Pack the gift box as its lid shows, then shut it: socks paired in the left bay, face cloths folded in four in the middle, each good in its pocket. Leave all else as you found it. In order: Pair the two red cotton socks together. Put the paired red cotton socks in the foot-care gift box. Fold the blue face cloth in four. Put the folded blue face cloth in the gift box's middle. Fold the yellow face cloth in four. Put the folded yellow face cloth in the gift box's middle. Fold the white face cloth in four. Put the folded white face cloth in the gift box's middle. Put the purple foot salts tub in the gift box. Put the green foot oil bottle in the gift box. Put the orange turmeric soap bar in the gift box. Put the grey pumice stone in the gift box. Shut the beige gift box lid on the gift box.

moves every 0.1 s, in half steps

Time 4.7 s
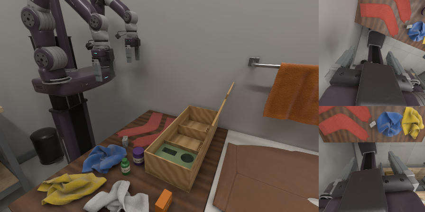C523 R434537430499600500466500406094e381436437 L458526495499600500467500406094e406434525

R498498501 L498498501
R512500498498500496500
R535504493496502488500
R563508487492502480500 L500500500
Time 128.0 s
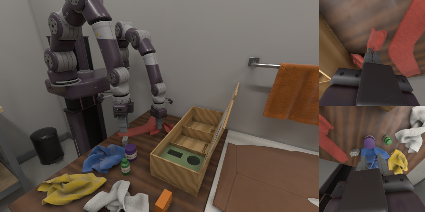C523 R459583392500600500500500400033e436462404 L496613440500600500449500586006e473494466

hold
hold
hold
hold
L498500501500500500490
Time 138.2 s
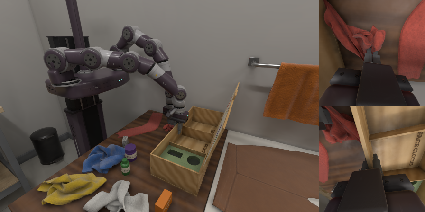C523 R522613428500600500587500450011e464517429 L515625467500600500416500555006e488505481

L499498498501462502500
L497500499500468500500
L496500500500478500500
hold
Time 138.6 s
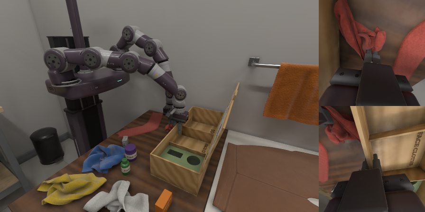C523 R522613428500600500587500450011e464517429 L515625466500600500407500536005e488505481

hold
L499500503502498499500
hold
L496498502
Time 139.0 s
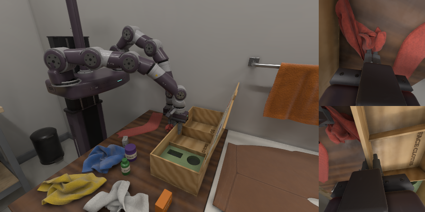C523 R522613428500600500587500450011e464517429 L515626466500600500406500534005e488505481

hold
hold
L497500504500492500500
L499500503500482500500
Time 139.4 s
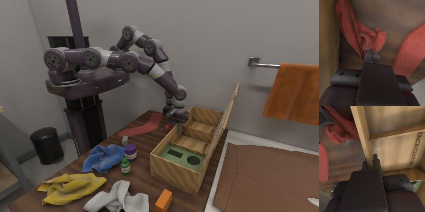C523 R522613428500600500587500450011e464517429 L515625466500600500405500532005e488505481

L498500501500472500500
L498500501500464500500
L496498502500460500500
L496498502501460502500
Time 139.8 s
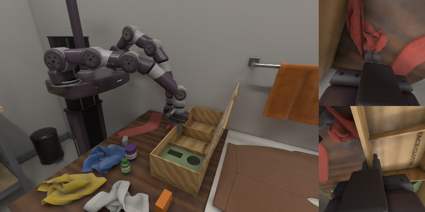C523 R522613428500600500587500450011e464517429 L515625465500600500400500510005e488505481

L496500502501462502500
L498500501500462500500
L498500501502462499500
L497500504502462499500
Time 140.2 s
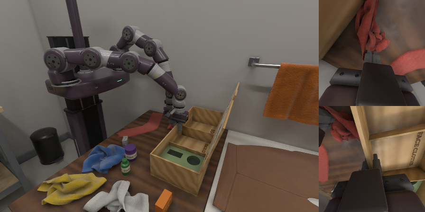C523 R522613428500600500587500450011e464517429 L516626465500600500401500483005e488505480

L497498504500462500500
L497498504501460502500
L497500504501460502500
L497500504500462500500
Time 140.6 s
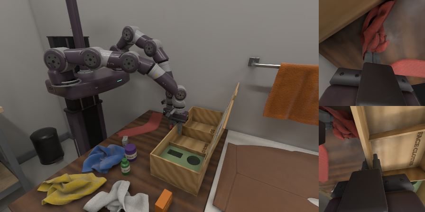C523 R522613428500600500587500450011e464517430 L516625464500600500409500458005e488505480

L497500504500462500500
R497498499 L497500504501460502500
L497500504503460501500
L497500506502460499500
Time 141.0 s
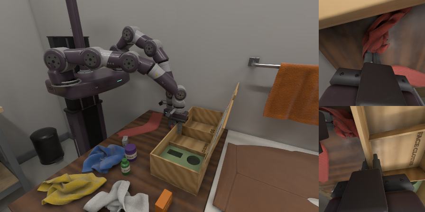C523 R522613428500600500587500450011e464517430 L516625464500600500424500436005e489505480

L497500506502460499500
L497500506501460502500
L497500506501460502500
L497500506501462502500
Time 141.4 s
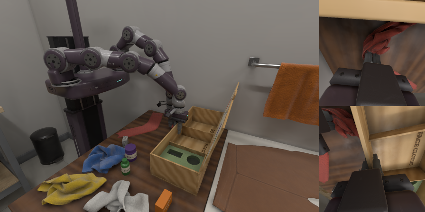C523 R522613429500600500587500450011e464517430 L516625463500600499443499418005e488505479

L495500507503468501500
L496500509503476501500
hold
L497500511503492501500
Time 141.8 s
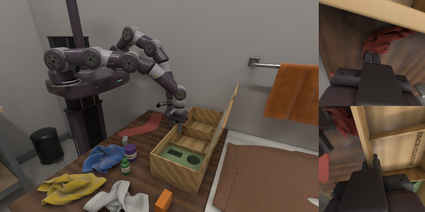C523 R522613429500600500587500450011e464517430 L516625463500600499456499410005e489505479

hold
hold
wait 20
L490500512
L485500515
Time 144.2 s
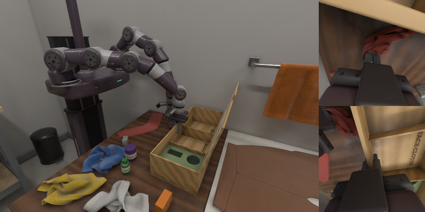C523 R522613429500600500587500450011e464517430 L516625463500600499456499410005e488505479

L481500515
Re498504496 L481500515e492502506
L482500516
L480502517
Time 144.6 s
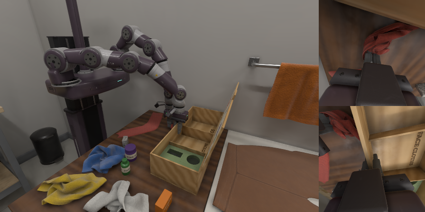C523 R522613429500600500587500450011e464517430 L513625464500600499456499410005e487505480

L479502516
L479500516
hold
hold
